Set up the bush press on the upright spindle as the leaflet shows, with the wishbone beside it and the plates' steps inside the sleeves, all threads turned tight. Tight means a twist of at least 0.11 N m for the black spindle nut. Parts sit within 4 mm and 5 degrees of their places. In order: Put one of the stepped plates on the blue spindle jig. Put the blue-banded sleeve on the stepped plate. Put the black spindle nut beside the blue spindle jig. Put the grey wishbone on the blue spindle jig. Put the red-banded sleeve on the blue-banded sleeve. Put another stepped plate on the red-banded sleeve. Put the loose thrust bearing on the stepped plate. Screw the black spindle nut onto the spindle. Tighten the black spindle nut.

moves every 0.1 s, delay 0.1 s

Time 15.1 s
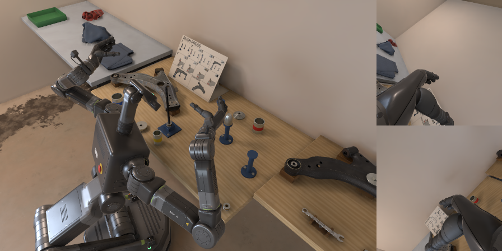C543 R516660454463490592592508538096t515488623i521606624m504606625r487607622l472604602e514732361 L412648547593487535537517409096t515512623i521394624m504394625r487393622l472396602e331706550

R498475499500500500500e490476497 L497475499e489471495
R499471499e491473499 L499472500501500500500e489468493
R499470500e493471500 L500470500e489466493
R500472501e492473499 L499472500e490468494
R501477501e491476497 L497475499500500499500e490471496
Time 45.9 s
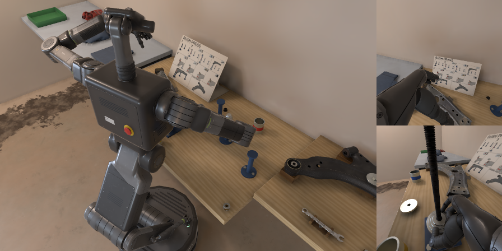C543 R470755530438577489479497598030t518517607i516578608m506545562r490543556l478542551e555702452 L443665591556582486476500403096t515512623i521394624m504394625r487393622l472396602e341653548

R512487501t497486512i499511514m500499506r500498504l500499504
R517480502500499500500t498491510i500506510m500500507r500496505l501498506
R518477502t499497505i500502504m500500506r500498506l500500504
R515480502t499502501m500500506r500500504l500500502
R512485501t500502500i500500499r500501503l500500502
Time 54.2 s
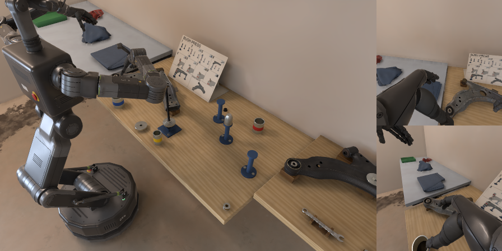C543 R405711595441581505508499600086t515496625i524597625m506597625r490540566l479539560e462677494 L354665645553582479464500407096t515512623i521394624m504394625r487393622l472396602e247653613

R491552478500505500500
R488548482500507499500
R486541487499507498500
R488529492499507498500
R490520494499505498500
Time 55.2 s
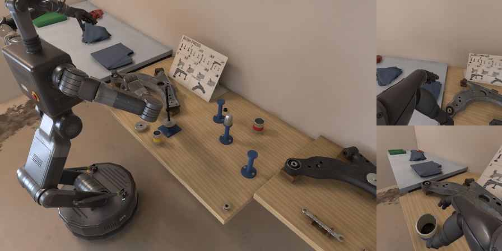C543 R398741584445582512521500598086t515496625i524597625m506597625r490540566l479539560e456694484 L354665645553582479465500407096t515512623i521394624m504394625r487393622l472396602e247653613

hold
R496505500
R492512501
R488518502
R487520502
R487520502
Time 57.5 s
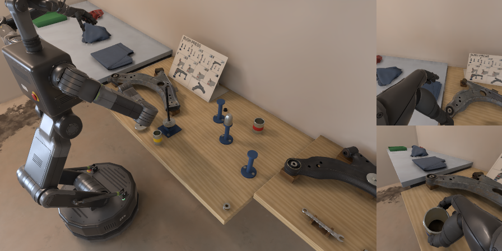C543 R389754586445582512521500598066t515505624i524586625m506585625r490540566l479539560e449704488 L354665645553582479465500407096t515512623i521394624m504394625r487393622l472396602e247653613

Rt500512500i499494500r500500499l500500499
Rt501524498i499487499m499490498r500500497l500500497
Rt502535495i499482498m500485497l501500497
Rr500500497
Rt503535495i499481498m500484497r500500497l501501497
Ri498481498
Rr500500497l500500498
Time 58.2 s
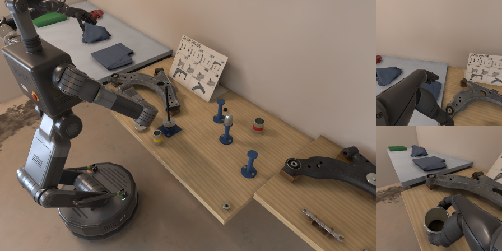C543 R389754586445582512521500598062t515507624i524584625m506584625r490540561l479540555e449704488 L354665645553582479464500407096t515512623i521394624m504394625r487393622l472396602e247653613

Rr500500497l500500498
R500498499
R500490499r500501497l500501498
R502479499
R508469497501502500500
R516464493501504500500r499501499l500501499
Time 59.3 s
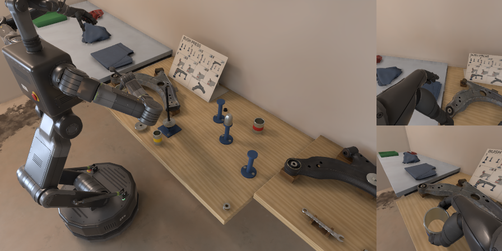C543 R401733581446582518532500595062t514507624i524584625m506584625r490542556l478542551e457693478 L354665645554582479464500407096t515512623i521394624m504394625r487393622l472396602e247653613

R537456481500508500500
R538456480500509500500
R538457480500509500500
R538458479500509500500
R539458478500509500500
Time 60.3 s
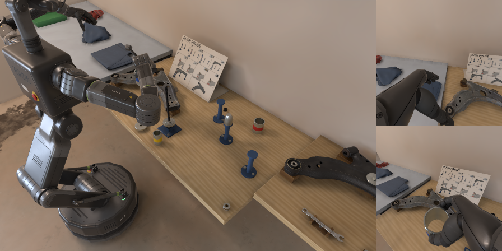C543 R439693560454582534559500581062t514507624i524584625m506584625r490543556l478542551e460664446 L354665645553582479464500407096t515512623i521394624m504394625r487393622l472396602e247653613

R538466468500510500500
R538469466500510500500
R537472465500510500500
R538476464500510500500
R536480465500510500500
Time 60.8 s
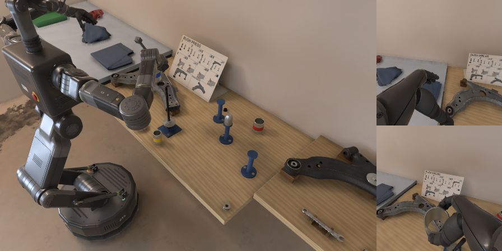C543 R460677542461582542573500568062t515507624i524584625m506584625r490543556l478542551e449651426 L354665644553582479464500407096t515512623i521394624m504394625r487393622l472396602e247653613

R532492470500508500500
R525504476500507500500e485493484
R515522486500505500500
R507533494500504500500
R501543499
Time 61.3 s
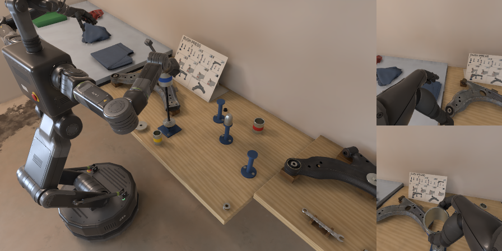C543 R472677530466582546580500559062t515507624i524584625m506584625r490543556l478542551e442648419 L354665644553582480464500407096t515512623i521394624m504394625r487393622l472396602e247653613

R500545500
R500547500
R500546500
R500546500
R500545500
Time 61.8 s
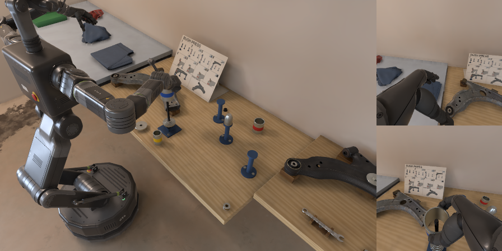C543 R472702530466582547581500558062t515507624i524584625m506584625r490543556l478542551e443648421 L354665644553582480465500407096t515512623i521394624m504394625r487393622l472396602e247653613

R500546500
R500545500
R500542500
R500537500
R500529500
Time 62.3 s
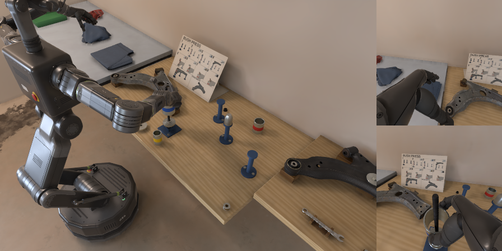C543 R472725530466582547581500558062t515507624i524584625m506584625r490543556l478542551e448654425 L354665644553582480464500407096t515512623i521394624m504394625r487393622l472396602e247653613

R500521500
R499510501
hold
hold
hold
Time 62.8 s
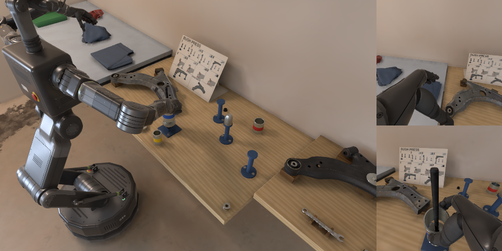C543 R472733530467582547581500558062t515507624i524584625m506584625r490543556l478542551e449656427 L354665644553582480464500407096t515512623i521394624m504394625r487393622l472396602e247653613

hold
hold
R500498501
hold
R500498501t503535494
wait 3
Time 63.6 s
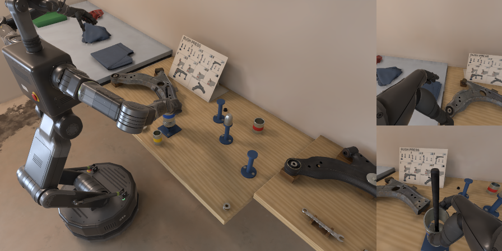C543 R472733530467582547582500558062t515507624i524584625m506584625r490543556l478542551e450656427 L354665644553582480465500407096t515512623i521394624m504394625r487393622l472396602e247653613

R499499499502500499500
R498501498
R498503498
R499504500
R499504501
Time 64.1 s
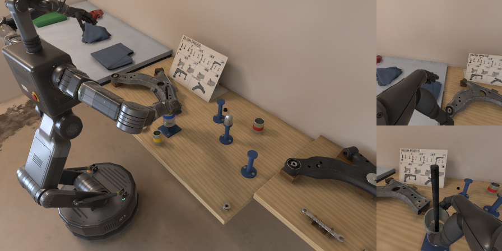C543 R472734530468581548582498558062t515507624i524584625m506584625r490543556l478542551e450656427 L354665644553582480464500407096t515512623i521394624m504394625r487393622l472396602e247653613

R499504500
R499504500
R500504500
R500503500
R500503499
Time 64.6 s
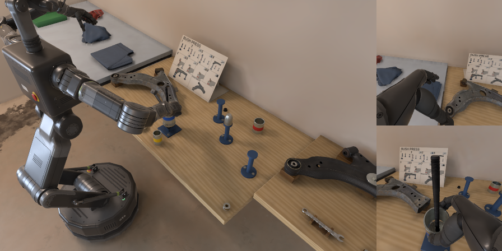C543 R472737530467581548581498558062t515507624i524584625m506584625r490543556l478542551e450658428 L354665644553582480465500407096t515512623i521394624m504394625r487393622l472396602e247653613

R499504500
R499504500
R500503500
R500502500
hold
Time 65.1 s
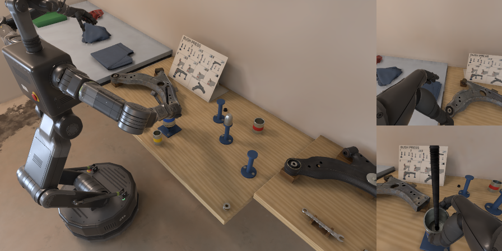C543 R472739530467581548582498558062t515507624i524584625m506584625r490543556l478542551e451659429 L354665644553582480464500407096t515512623i521394624m504394625r487393622l472396602e247653613

hold
hold
R500500501500499500500t501518499i499491500m500492499
Rt500499500i500499500m500499500
R500500501501498500500i500501500m500501500
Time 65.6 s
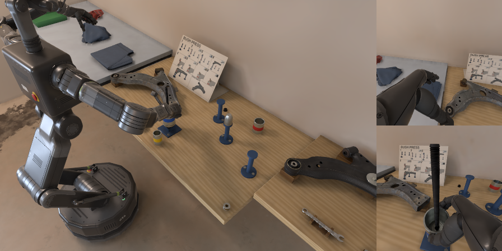C543 R472740530467581548581499559064t516506624i523585625m506585625r490543556l478542551e451659429 L354665644553582480464500407096t515512623i521394624m504394625r487393622l472396602e247653613

Rt500499500i500501500m500501500
R500499500500498500500t500499500i500502500m500502500
R501498500t500498500i500502500m500502500
R504492496t500493500i500508500m500509500r500498503l500500502
R507485491t500492500i500511500m501511500r500499503l500499503
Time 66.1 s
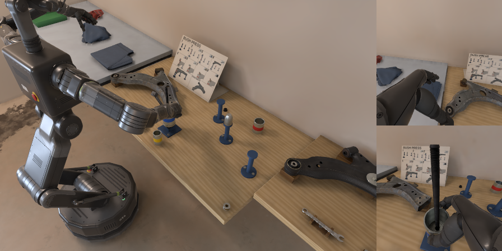C543 R472739530466581547580498560073t515502624i524589625m506589625r490543556l478542551e451658429 L354665644553582480465500407096t515512623i521394624m504394625r487393622l472396602e247653613

R509479487i500508500r500498506l501497504
R510476486500499500500t500498500m500503500l501498505
R508480489l500500503
R505485493r500500502l500500503
R503492497r500500502
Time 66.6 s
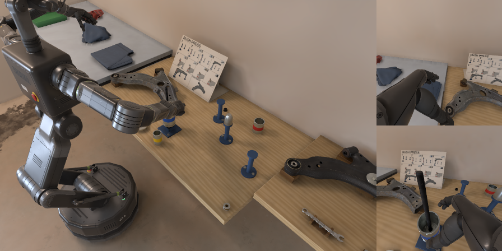C543 R476729524466581547579498561086t515496624i524597625m506597625r490541563l478540557e447652424 L354665644553582480464500407096t515512623i521394624m504394625r487393622l472396602e247653613

Rr500500502
Rr500500502l501500501
hold
Rl500500501
Rr500499501
hold
R500500500
hold
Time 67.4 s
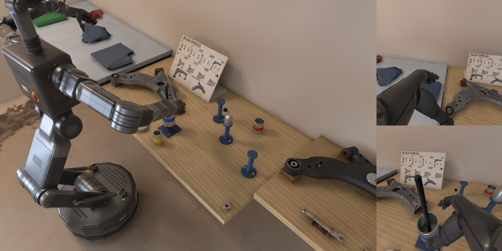C543 R476729523465581547579498561086t515496624i524597625m506597625r490540566l478539560e446652423 L354665644553582480464500407096t515512623i521394624m504394625r487393622l472396602e247653613

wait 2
Lm500501500
Li498500500m500515500r500508501l500501501
Li496500500m500547485r500538496l502520507
Li495500500m501555465r502563471l505552498
Lm502541453r502553450l507562471
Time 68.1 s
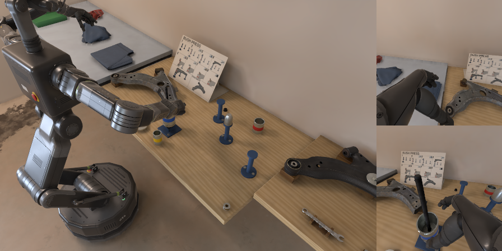C543 R476729523465581547579498561086t515496624i524597625m506597625r490540566l478539560e446652423 L354665644553582480465500407086t515512623i518395624m504428618r487419621l473408608e247653613

Li498500500m502517464r502526452l505541452
Lm501505483r501505473l502514462
Ll500500483
hold
Lm500500499r500499499l500499498 B501498499
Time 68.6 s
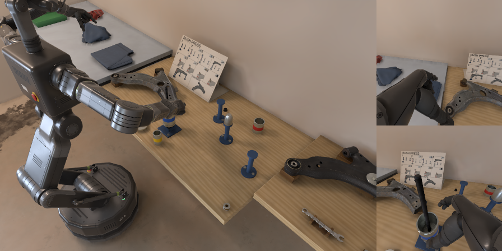C543 R476729523465581547579498561086t515496624i524597625m506597625r490540566l478539560e446652423 L354665644553582480465500407072t515512623i515395624m506456575r490460567l478462561e247653613

Lr500499499l501499499 B502493496
Ll501499499 B505485492
B508476487
B510467483
B512460480
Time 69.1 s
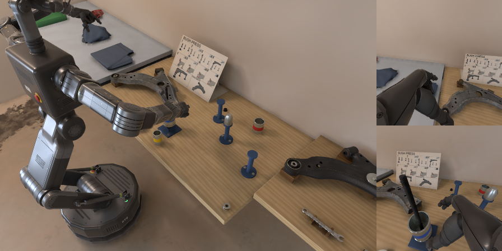C543 R483728516467581548581498559086t515496624i524597625m506597625r490540566l478539560e450652419 L364665641553582478462500408072t515512623i515394624m506456574r490460566l479461560e255653613

B514455477
B516449473
B517444470
B518440469
B519437468
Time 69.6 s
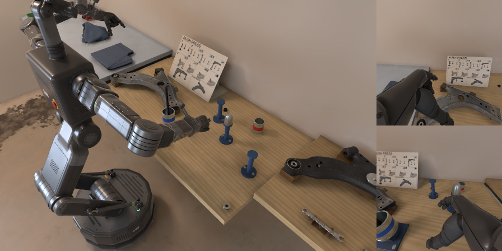C543 R512729487472581551587498550086t515496624i524597625m506597625r490540566l478539560e469652392 L407665624550582472452500412072t515512623i515394624m506456574r490460566l479461560e297653607

B520435466
B519435466
B519435466
B519436467
B519440468
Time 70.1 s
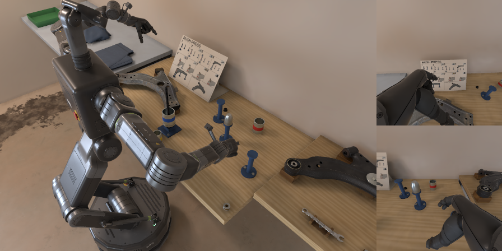C543 R538729453478581554592498539086t515496624i524597625m506597625r490540566l478539560e482652367 L450665601546582467442500418072t515512623i515394624m506456574r490460566l479461560e334653598

B518443470
B516448473
B514453476
B512461479
B510467482
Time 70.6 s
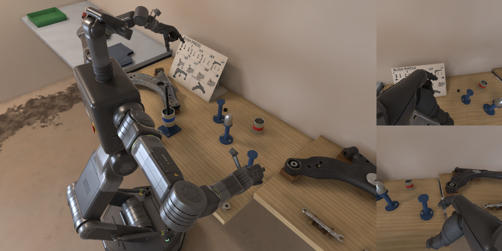C543 R559729417484581556596499529086t515496624i524597625m506597625r490540566l478539560e495652335 L488665574542582462434500425072t515512623i515394624m506456574r490460566l479461560e376653583

B508475486
B505483491
B503491496
hold
hold
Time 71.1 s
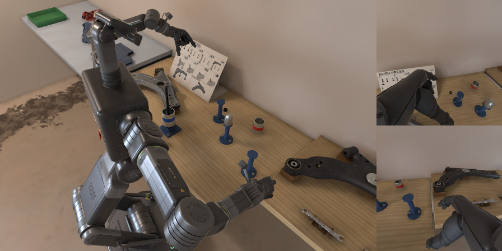C543 R564729407486581557597498526086t515496624i524597625m506597625r490540566l478539560e498652327 L497665566541582461431500427072t515512623i515394624m506456574r490460566l479461560e386653579

hold
hold
hold
hold
hold
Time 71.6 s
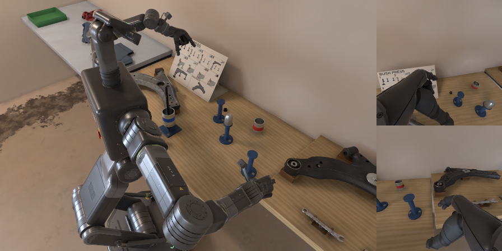C543 R563729408486581557597498526086t515496624i524597625m506597625r490540566l478539560e498652327 L497665567542582461431500427072t515512623i515394624m506456574r490460566l479461560e386653579

hold
L500501502500500501500
L501508507501500505500t500494501i500505501
L503516514502499509500t500489501i500511501
L505527523503500514500t500488501i500512501
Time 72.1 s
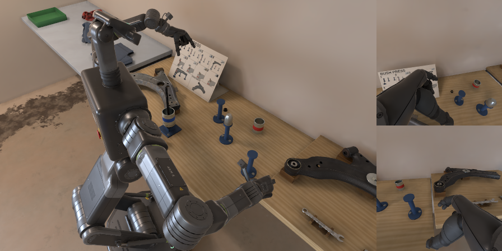C543 R563729408486581557597498526086t515496624i524597625m506597625r490540566l478539560e498652327 L497668569537585462432497427063t515506624i516401625m506456574r490460566l479461560e389654580

L506535530504500516500t500487500i500513500
L507541534505502516500t500487500i500513500
L507543534506504515500t500487500i500513500
L511546530507506513500t500487500i500513500
L516547524508508510500t500488500i500511500
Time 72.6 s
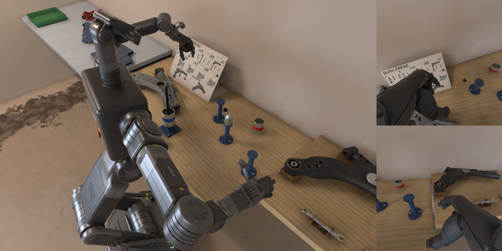C543 R563729408486581557597498526086t515496624i524597625m506597625r490540566l478539560e498652327 L500688585512594469430485430033t515487624i516421625m506456574r490460566l479461560e400659582

L524548516508509507500t500491500i500505500
L529547508508510505500t500499500i500504500
L534546501508511504500t500498500e534516499
L537544495507512503500t500498500i500504500l500500499e536514498
L539541490507513501500t501487497i501512497m500500498r500500497l500500498e536515496
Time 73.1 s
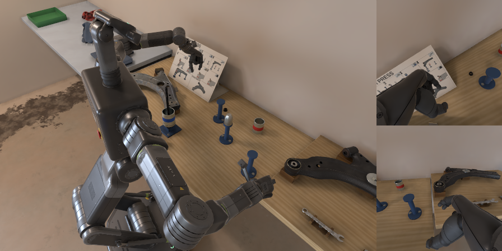C543 R563729408486581557597498526086t515496624i524597625m506597625r490540566l478539560e498652327 L514712589498598480420486442021t515479624i516429625m506456574r490460566l479460560e416666582

L540539486507514499500t500498500i500502500m500500501r500501500l500501500e536519493
L540537483507514498500t500502501i499497501m500500501r500500501
L540536482506514498500t499506501l500500501
L541536481506514498500
L541535481505513497500
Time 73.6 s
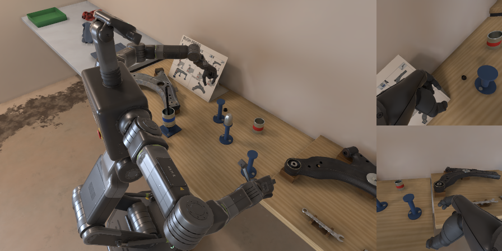C543 R564729408486581557597498526086t515496624i524597625m506597625r490540566l478539560e498652327 L533731581495599491408492461020t515477624i515429626m506456574r490460566l479461560e434676576

L541535480505513496500
L540533481505512496500
L535530483504511496500
L529525486503509497500
L522518490502506497500
